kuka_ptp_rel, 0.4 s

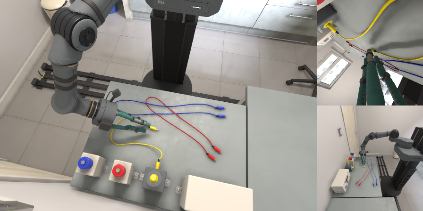R joints 38 -17 94 56 -103 -87 142, 562 -2 42, -9 83 -55, 8 -54 -84, 26. Torso joints 866. Base. Camera 769 105 722, -41 -9 -91, -22 97 0

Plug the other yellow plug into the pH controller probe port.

PTP_REL {A1 4.44, A2 -5.67, A3 -4.46, A4 18.56, A5 9.76, A6 13.27, A7 -15.71}
